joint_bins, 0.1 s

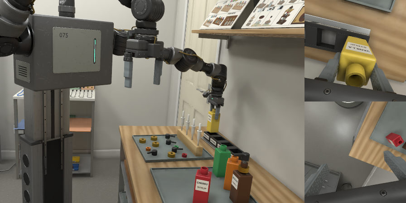R joints 140 -6 -138 91 -34 48 -170, 526 -34 463, 0 0 -100, 0 100 0, 110. L joints 69 69 -124 19 -57 46 114, 281 853 156, 0 0 -100, -84 54 0, 54. Torso joints 871. Base. Camera 1106 -639 598, -65 73 -22, 73 68 7

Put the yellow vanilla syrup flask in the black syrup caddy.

128 128 128 128 128 128 128 255 121 126 128 127 136 132 135 101 128 128 128 128
